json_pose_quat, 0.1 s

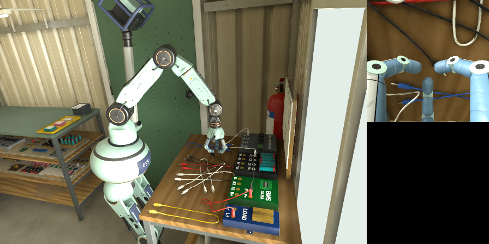R 455 113 36, -1 0 -100, -90 44 1, 24, tips 0 -20 133, 17 10 133, -17 10 133. Base. Camera 714 -1019 711, -33 86 -39, 94 32 -9
{"arm": {"position": [0.455, 0.113, 0.036], "rotation": [0.004, 0.529, -0.849, -0.002], "gripper": 0.024, "thumb": [0.000, -0.020, 0.133], "index": [0.017, 0.010, 0.133], "middle": [-0.017, 0.010, 0.133]}, "base": [0.000, 0.000, 0.000]}

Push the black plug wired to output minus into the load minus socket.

{"arm": {"position": [0.456, 0.114, 0.010], "rotation": [0.003, 0.526, -0.850, -0.002], "thumb": [0.000, -0.020, 0.132], "index": [0.018, 0.011, 0.133], "middle": [-0.017, 0.010, 0.132]}}
